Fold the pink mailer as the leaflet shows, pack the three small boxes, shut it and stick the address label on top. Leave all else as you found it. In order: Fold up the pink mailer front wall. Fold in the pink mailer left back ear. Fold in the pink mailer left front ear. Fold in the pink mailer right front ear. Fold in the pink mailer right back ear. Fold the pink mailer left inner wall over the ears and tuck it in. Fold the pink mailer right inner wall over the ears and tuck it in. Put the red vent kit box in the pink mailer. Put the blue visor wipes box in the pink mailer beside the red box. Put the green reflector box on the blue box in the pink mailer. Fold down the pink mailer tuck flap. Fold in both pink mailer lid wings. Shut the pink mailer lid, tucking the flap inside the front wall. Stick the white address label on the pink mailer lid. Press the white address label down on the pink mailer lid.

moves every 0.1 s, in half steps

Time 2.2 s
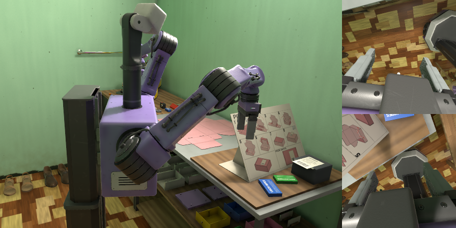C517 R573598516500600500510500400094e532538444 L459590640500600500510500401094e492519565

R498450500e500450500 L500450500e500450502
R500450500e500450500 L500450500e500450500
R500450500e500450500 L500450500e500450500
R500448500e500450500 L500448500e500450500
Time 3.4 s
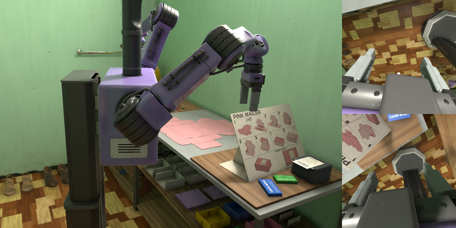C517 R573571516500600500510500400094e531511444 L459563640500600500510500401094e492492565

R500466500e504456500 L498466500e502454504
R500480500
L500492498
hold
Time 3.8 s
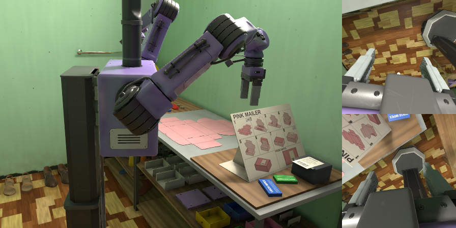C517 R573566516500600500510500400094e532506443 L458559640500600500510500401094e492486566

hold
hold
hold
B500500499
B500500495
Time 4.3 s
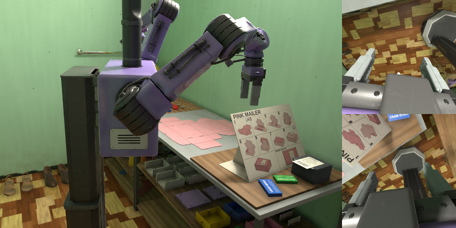C517 R573566516500600500510500400094e532506443 L459559640500600500510500401094e492486565

B500500488
B500500479
L502498498 B500500471
R502500496 B500500464
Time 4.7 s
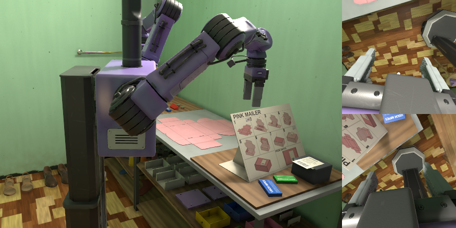C517 R575566510500600500504500400094e529506439 L467559640500600500505500400094e496486563

B500500457
L502500500 B500500450
B500500444
R500500498 B500500438
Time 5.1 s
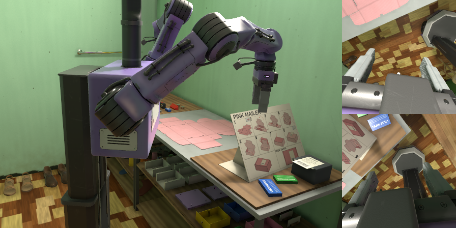C517 R577566492500600500490500400094e522506429 L489559637500600500490500400094e507486556

L502498498 B500500433
B500500428
B500500424
B500500421
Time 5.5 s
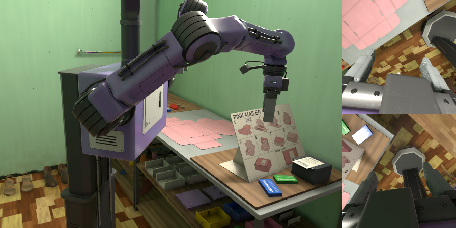C517 R576566467500600500470500405094e509506416 L520559626500600500470500405094e521486544

R498498498 B500500418
B500500416
B500500414
R500500498 L500498498 B500500414
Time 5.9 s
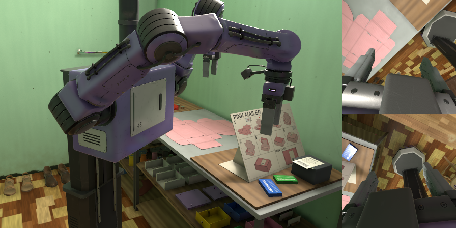C517 R567566438500600500447500415094e490506405 L552559606500600500448500415094e533486526

B500500414
B500500415
B500500416
B500500419
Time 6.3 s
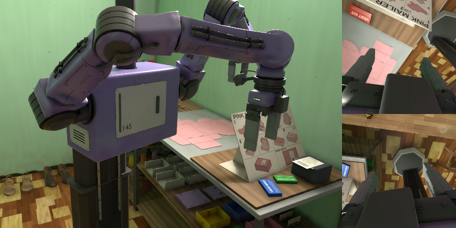C517 R552566411500600500428500431094e469506399 L579559578500600500428500430094e540486505

B500500422
L498500502 B500500426
B500500430
B500500435
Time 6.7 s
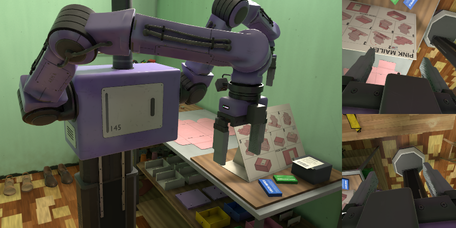C517 R533566392500600500414500448094e450506398 L596559549500600500415500448094e543486486

B500500441
R500498502 B500500447
B500500453
L498500502 B500500460
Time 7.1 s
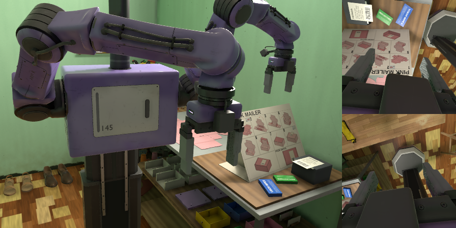C517 R517566380500600500407500463094e435506400 L604559525500600500407500462094e542486472

R500500502 B500500468
B500500476
L500500502 B500500483
R502500502 L500500504 B500500491
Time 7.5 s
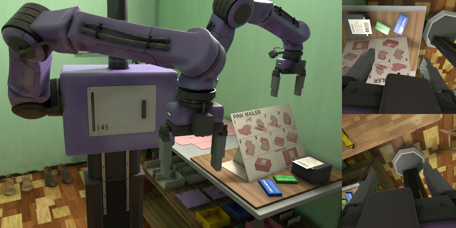C517 R509566376500600500405500470094e429506402 L607559514500600500405500470094e540486466

B498500497
R502500502 B493500500
B486500501
B478500501
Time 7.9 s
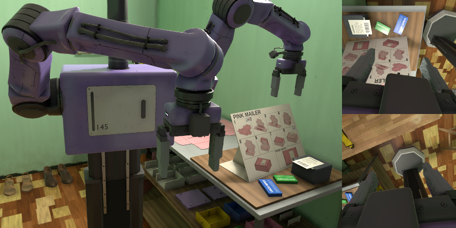C517 R508567378500600500404500470094e428506405 L606559515500600500405500470094e539486468

B471500501
B464500500
B457500500
B450500500
